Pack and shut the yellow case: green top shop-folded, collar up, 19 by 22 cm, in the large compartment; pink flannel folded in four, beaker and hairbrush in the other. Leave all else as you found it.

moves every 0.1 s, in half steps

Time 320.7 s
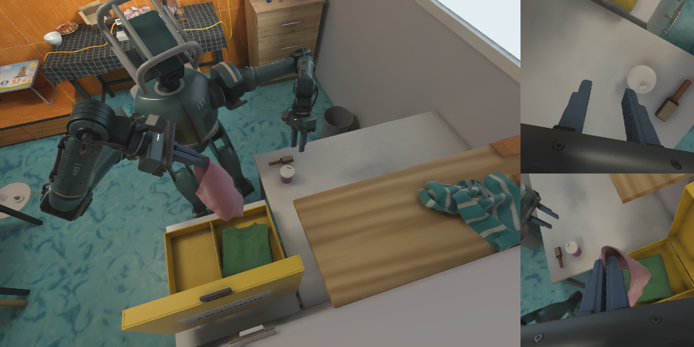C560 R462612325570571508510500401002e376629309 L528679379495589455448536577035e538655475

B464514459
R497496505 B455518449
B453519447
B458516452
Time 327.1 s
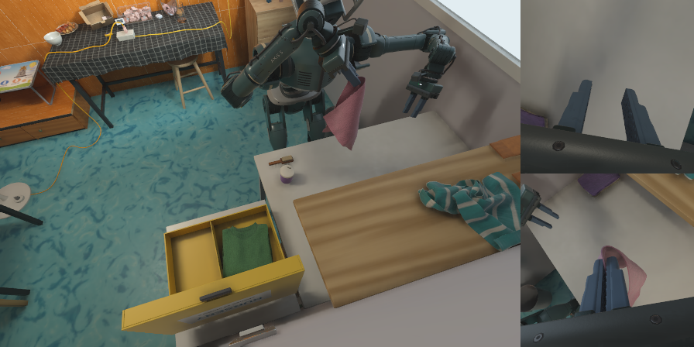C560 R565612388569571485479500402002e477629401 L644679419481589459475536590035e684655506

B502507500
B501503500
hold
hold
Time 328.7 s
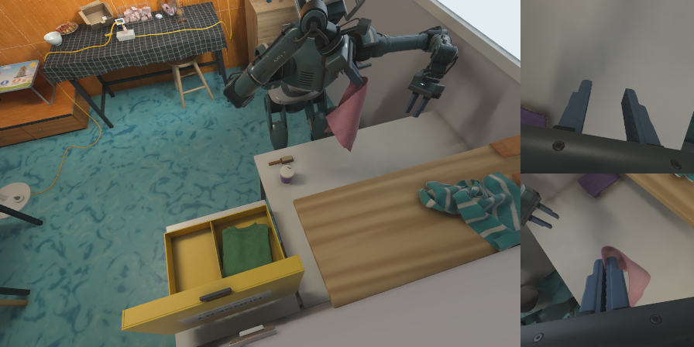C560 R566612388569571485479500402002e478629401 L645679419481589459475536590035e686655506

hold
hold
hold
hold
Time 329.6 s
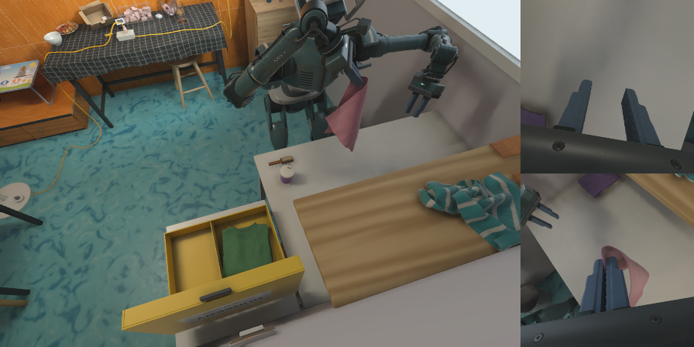C560 R566612388569571485479500402002e479629401 L645679419481589459475536590035e686655506

R500502500508512501500 L496502501501500504500
R500506502516524502500 L490504499499500510500
R500508502519528503500 L488504500500500512500
R498508502519528503500 L488504500500500512500
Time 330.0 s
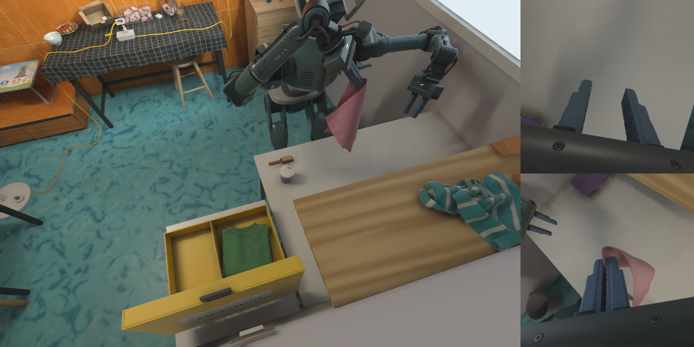C560 R566613388566574482465509407002e479628402 L644679419476588459473535590035e686655507

R498508502519528503500 L488504498500500512500
R498508502519526503500 L488504500502500512500
R500508500521526503500 L488504500502500512500
R500508500521528503500 L488504500499500510500
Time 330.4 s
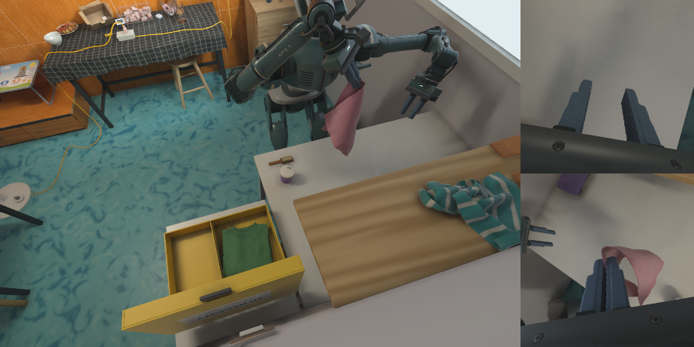C560 R566614389560578481447521418002e480626402 L641680418468585459470532590035e686656508

R498508502519528503500 L486504498499500510500
R499508504519528503500 L486504500500500512500
R500510502518526501500 L486504498500500512500
R500510502519526503500 L486504500500500512500
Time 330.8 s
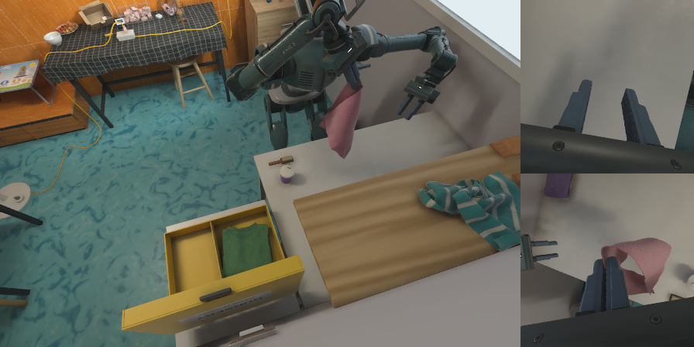C560 R566616389554582480430530435002e482624403 L638681418461582459467529590035e686656509

R498508502519528503500e503486508 L486504498500500512500
R498508502518528501500 L486504500500500512500
R498510502516528502500 L486504500500500512500
R500510502514530500500 L486506498500500512500
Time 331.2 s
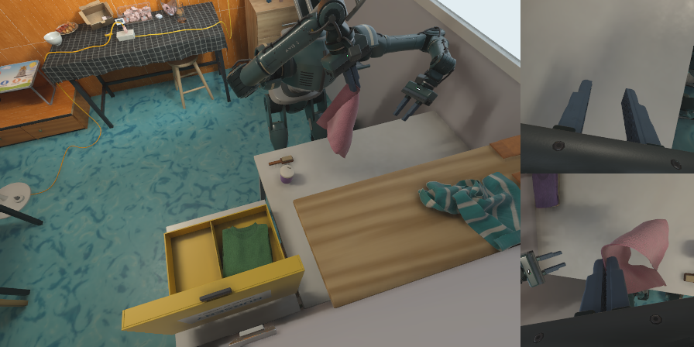C560 R565619390548586481418536456002e482621404 L634682418453578459464526590035e686657510

R500508502512530500500 L486506498500500514500
R498510502512530500500 L486504500502500514500
R498510502512530500500 L486504500502500514500
R498510502512530500500 L484506498500500514500
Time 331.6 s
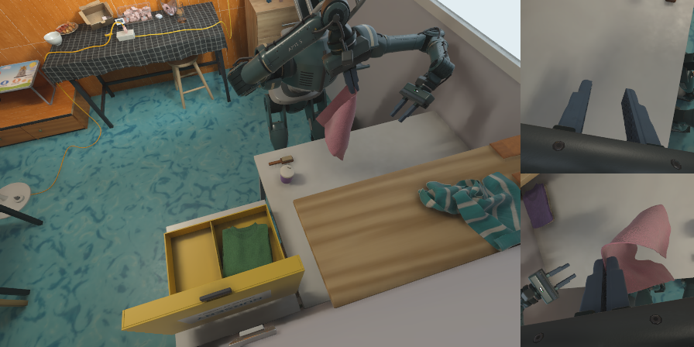C560 R565621390543588479410539480002e483620405 L631683418445573459462521590035e686658510

R500510502514530500500 L484506498500500514500
R500510502514530500500 L484504500500500514500
R498510502512530500500 L484504500500500512500
R498510502512530500500e499490506 L484506500500502512500
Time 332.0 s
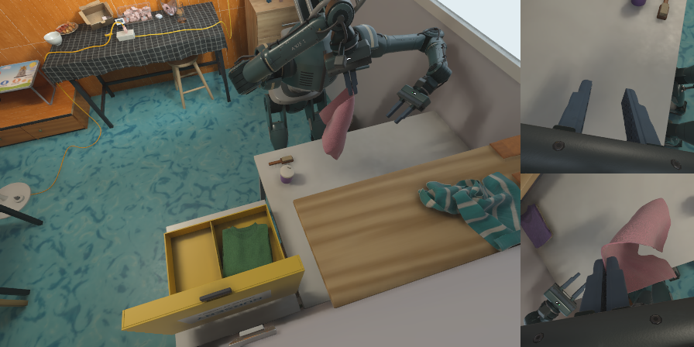C560 R565623390538590478408540505002e484619405 L628685418438567459460517590035e686658511

R498510502512530500500 L484506498500502514500
R498510502512530500500 L486506498500500514500
R500510502512530498500 L484506498500500514500
R500510502511532494500 L484504498500500514500
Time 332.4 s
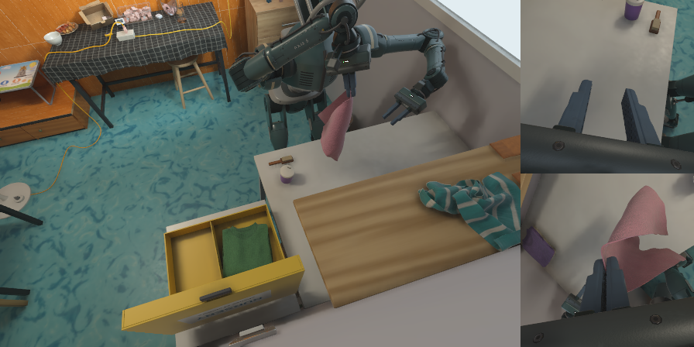C560 R565625391533592478413538530002e484617406 L624686417431560460459513590035e686659511

R499510504509532495500 L484504500500500514500
R498510502509532495500 L486504500500500512500
R500510502509532495500 L486504500500500512500
R498510502509532495500 L484506498500500514500
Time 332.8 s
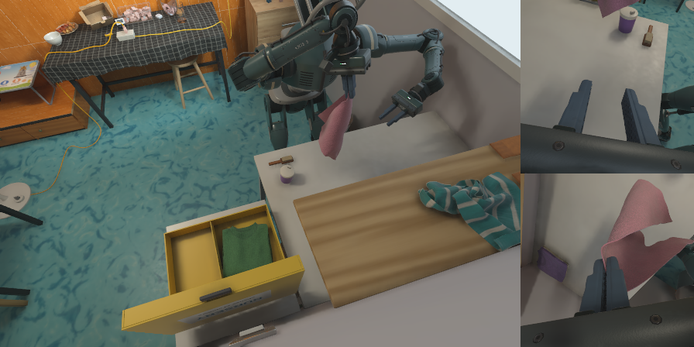C560 R565628391531592477425539553002e484617406 L621687417425553460457509590035e686660511

R498508502509532495500 L484506498500500514500
R498508502509532495500 L486506498500500514500
R500510502509532495500e495494505 L486504500500500512500
R500510502509532495500e495492507 L486504500500500512500
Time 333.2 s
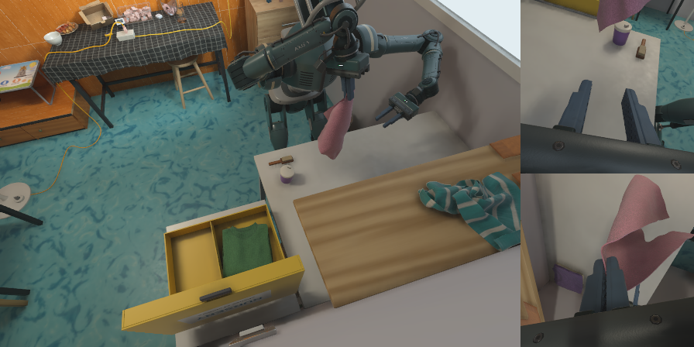C560 R564630392529593476442537573002e483616407 L617688417420544460457504590035e686660511

R498508502509532495500 L484504500500500514500
R498508502509528495500 L486506498502500514500
R500506500506518497500 L492504499
R500502500
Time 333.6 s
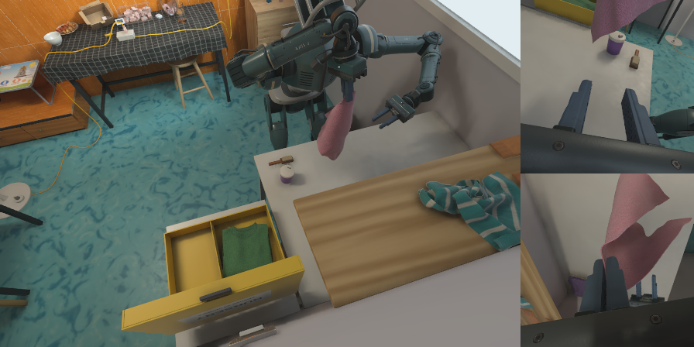C560 R564631392527593476459534585002e482616408 L614689417416538460457499590035e686661510

hold
hold
hold
hold
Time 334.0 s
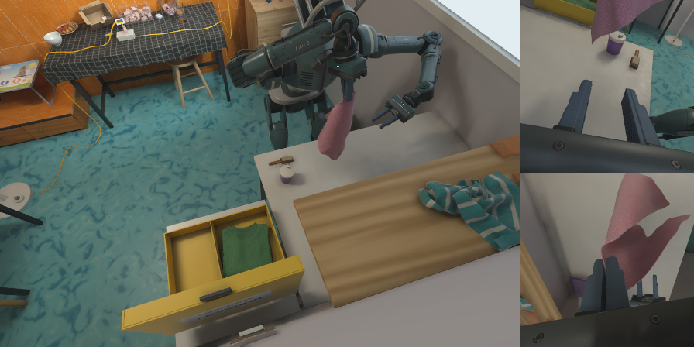C560 R564631392527593476459534585002e483616408 L614689417416538460457500590035e686661510

hold
hold
hold
hold
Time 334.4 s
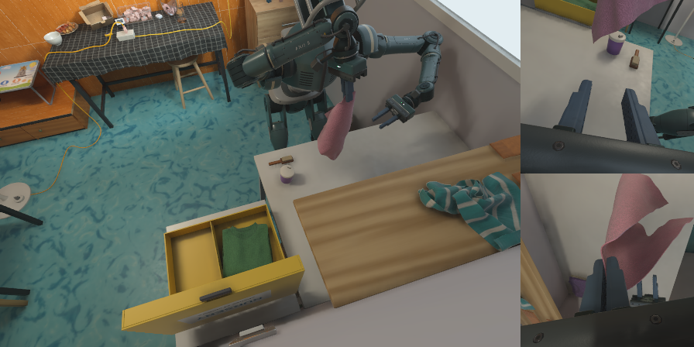C560 R564631392527593476459534585002e483616408 L614689417416538460457500590035e686661510

hold
hold
hold
hold
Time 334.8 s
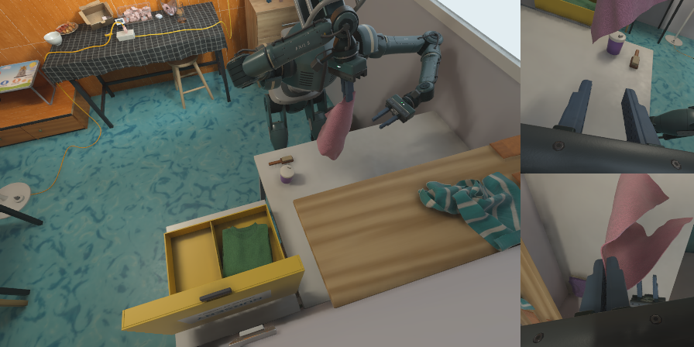C560 R564631392527593476459534585002e483616408 L614689417416538460457500590035e686661510

hold
hold
hold
hold
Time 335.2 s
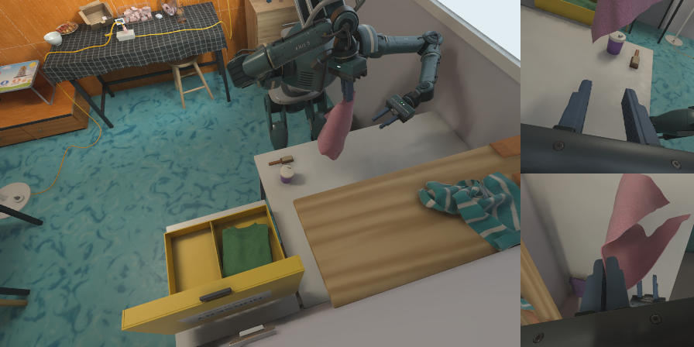C560 R564631392527593476459534585002e483616408 L614689417416538460457500590035e686661510

hold
hold
hold
hold
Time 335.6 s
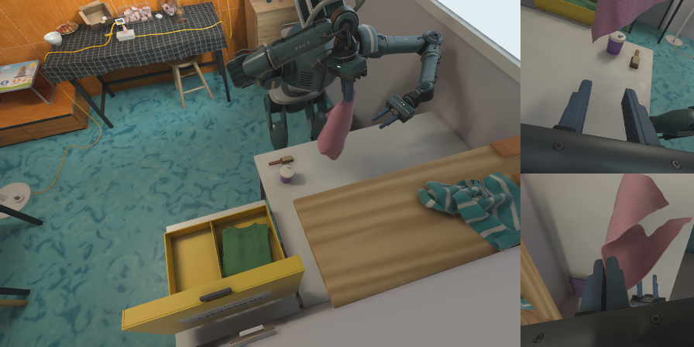C560 R564631392527593476459534585002e483616408 L614689417416538460457500590035e686661510

hold
hold
hold
hold
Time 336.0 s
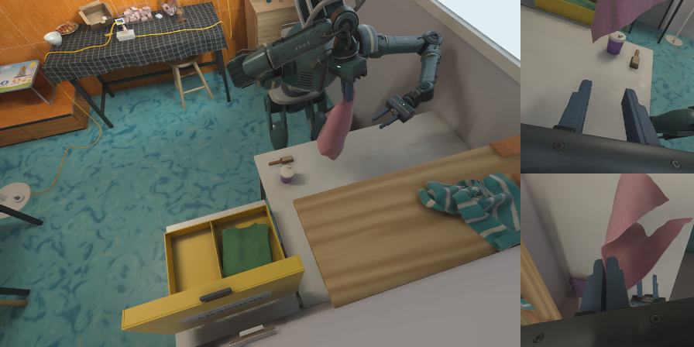C560 R564631392527593476459534585002e483616408 L614689417416538460457500590035e686661510

hold
hold
hold
hold
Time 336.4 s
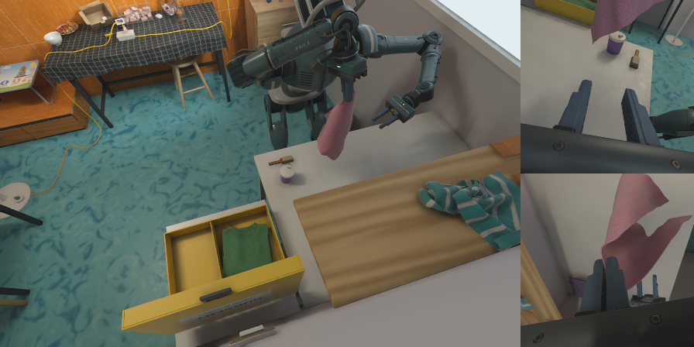C560 R564631392527593476459534585002e483616408 L614689417416538460457500590035e686661510

hold
hold
hold
hold
hold
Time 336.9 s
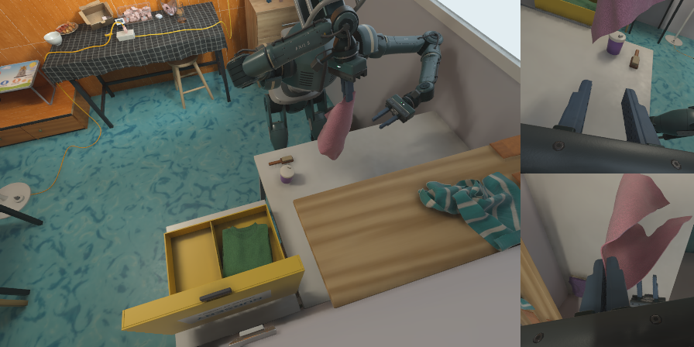C560 R564631392527593476459534585002e483616408 L614689417416538460457500590035e686661510

hold
hold
hold
hold
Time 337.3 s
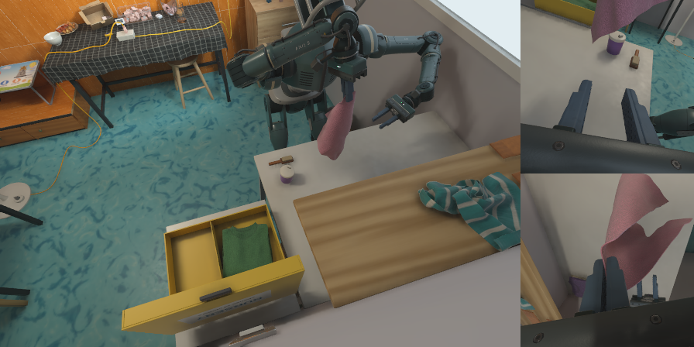C560 R564631392527593476459534585002e483616408 L614689417416538460457500590035e686661510

hold
hold
R492502485502508500500 L486498490503494493500
R483504470502516500500 L471496480508486487503
R481506464500518500500 L464494475510484486500
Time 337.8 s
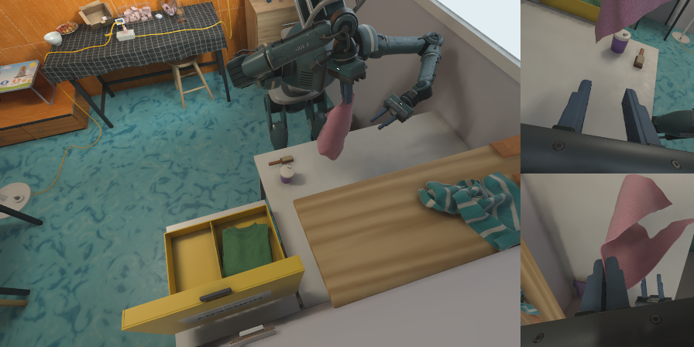C560 R562632389526593475464533587002e482616407 L611689415421543457452499588038e686661507

R483506466498518500500 L466494477510484486500
R483506466500518500500 L465492479510484484500e501484451
R483504466500520500500 L465492479510484484500e500480447
R483504468500520500500 L463492479512482486500e495478442
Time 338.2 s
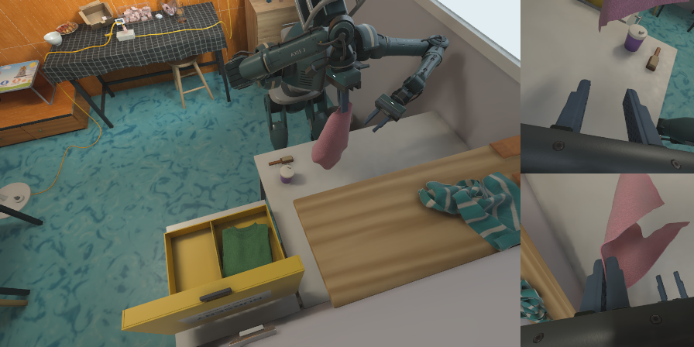C560 R559633382522593471477533591002e480617407 L603687410432555452442499582038e686659497

R483504470500518500500 L463492481512482486503
R483504468500518500500 L463490481510484484500
R483504468500518500500 L461492484508484487500
R485504470498516500500 L459492486500482498500
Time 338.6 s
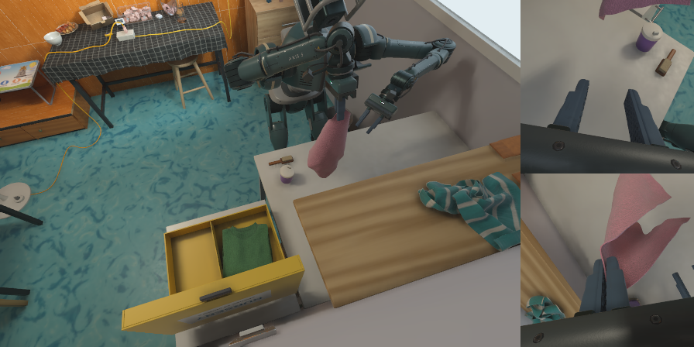C560 R555634375518593469489533594002e480617407 L595685406445566449432500574041e683653482

R486504472498516500500 L457490486491484507500
R486504474500516500500 L456490488487486510500
R486504472500516500500 L456488486485486510500
R486504472500516500500 L456488486486486512500e484508458
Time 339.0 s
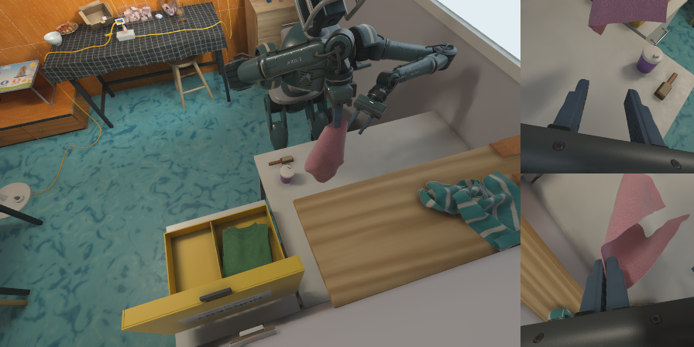C560 R552635368514593467501534594002e480618407 L585683403448557437424502565041e680654472

R486504472500514500500 L456488486486486512500
R486504474500514500500 L454486487485486510500
R486504474500516500500 L451486485485486510500
R486504474500516500500 L453484485484486513500
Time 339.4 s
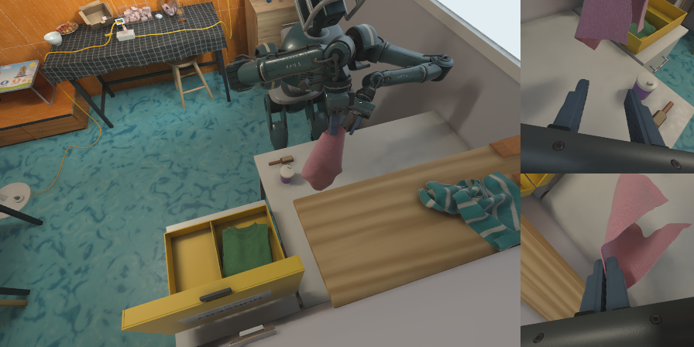C560 R549636362510593466512533594002e481618406 L574680400451546426417502556041e674658460

R486504474498516500500 L453484485484486513500
R488504475498514500500 L451484485485486510500e448524437
R489502477500514500500e505496503 L454484487487486510500
R492502485 L471490492491492507500
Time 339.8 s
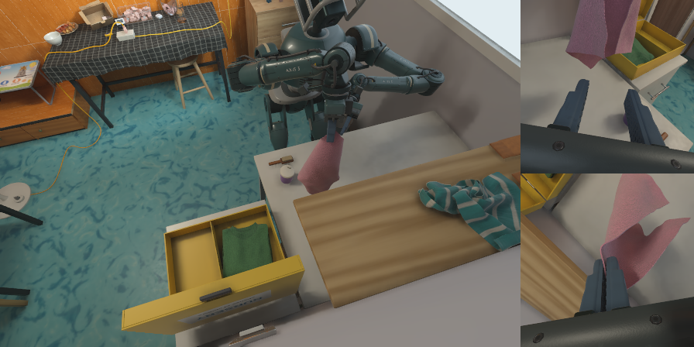C560 R546637357506593464522534592002e482618406 L564676396456533417412500547041e663664447

hold
hold
hold
hold
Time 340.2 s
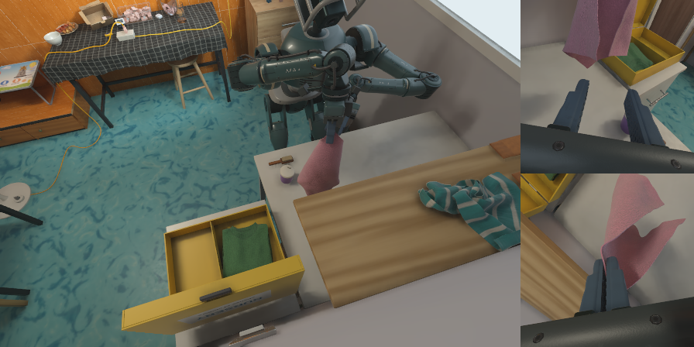C560 R546637356506593464523534591002e482618406 L563676396456531416411500546041e662665446

hold
hold
R500500500500502500500
hold
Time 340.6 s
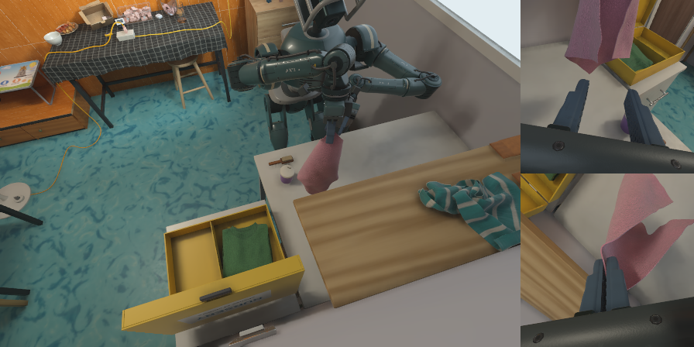C560 R546637356506593464523534591002e482618406 L563676396456531416411500546041e662665446

hold
hold
hold
hold
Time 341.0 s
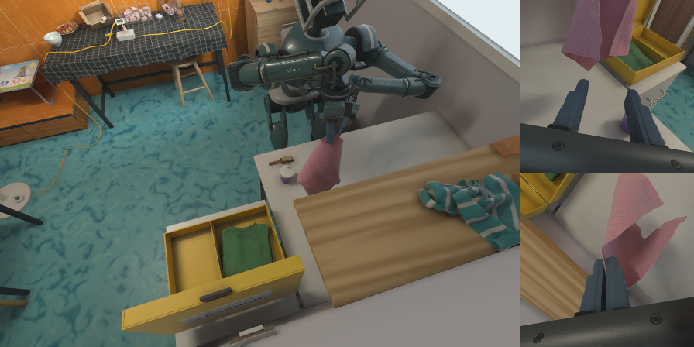C560 R546637356505593464523534591002e482618406 L563676396456531416411500546041e662665446

hold
hold
hold
hold
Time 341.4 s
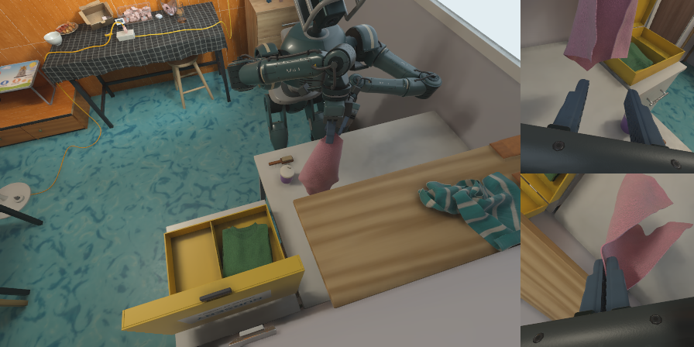C560 R546637356505593464523534591002e482618406 L563676396456531416411500546041e662665446

hold
hold
hold
hold
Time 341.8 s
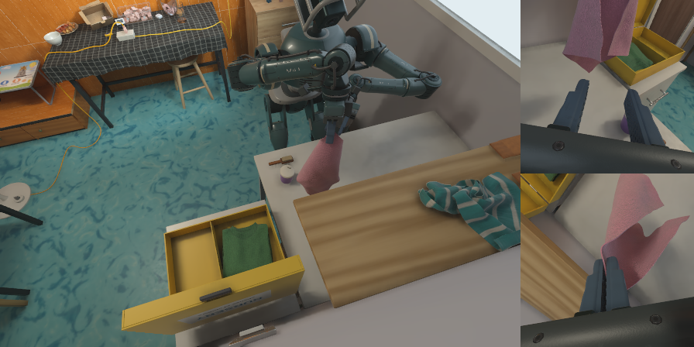C560 R546637356505593464523534591002e482618406 L563676396456531416411500546041e662665446

hold
hold
hold
hold
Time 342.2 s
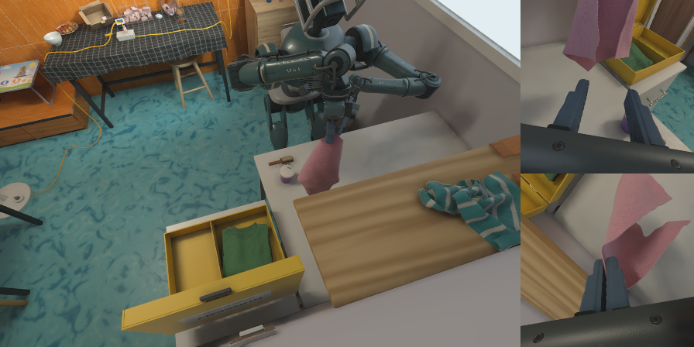C560 R546637356505593464523534591002e482618406 L563676396456531416411500546041e662665446

hold
hold
hold
hold
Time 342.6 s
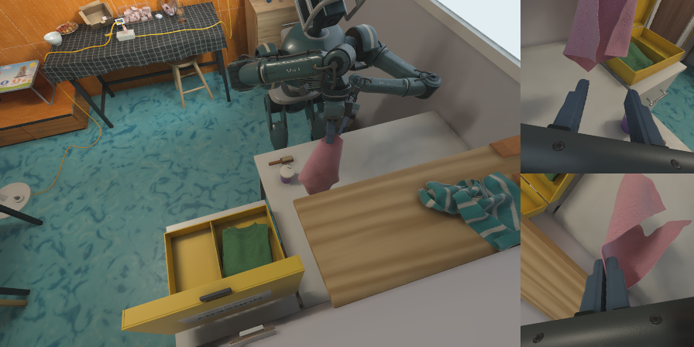C560 R546637356505593464523534591002e482618406 L563676396456531416411500546041e662665446

hold
hold
hold
hold
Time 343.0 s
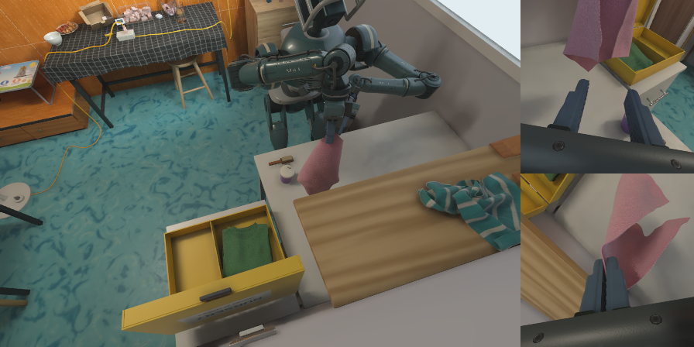C560 R546637356505593464523534591002e482618406 L563676396456531416411500546041e662665446

hold
hold
hold
hold
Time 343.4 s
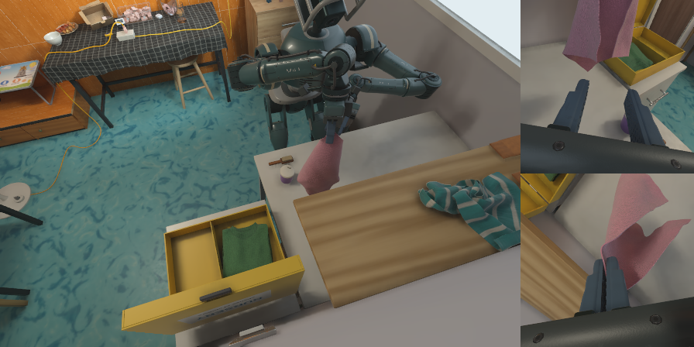C560 R546637356505593464523534591002e482618406 L563676396456531416411500546041e662665446

hold
hold
hold
hold
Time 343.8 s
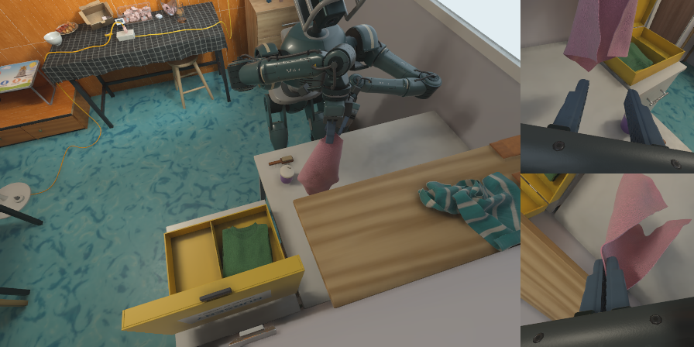C560 R546637356505593464523534591002e482618406 L563676396456531416411500546041e662665446

hold
hold
hold
hold
